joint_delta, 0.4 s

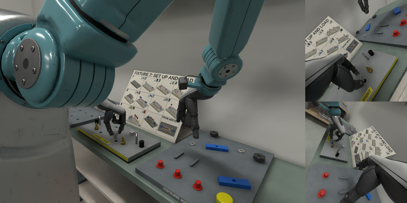R joints -5 143 -15 129 17 14 91, 400 -301 155, 0 0 -100, 73 68 0, 96, tips 15 -12 123, 21 106 124, 4 106 125. L joints 67 19 -77 124 31 -93 66, 399 -20 64, 0 0 -100, -90 45 0, 8, tips 15 -30 124, 15 -61 126, 6 -45 63. Torso joints 292. Base. Camera -76 -456 355, 84 49 -25, 51 -86 4

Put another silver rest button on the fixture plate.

L501502487492494514505492t501487496i502513495m500500500 B500500500
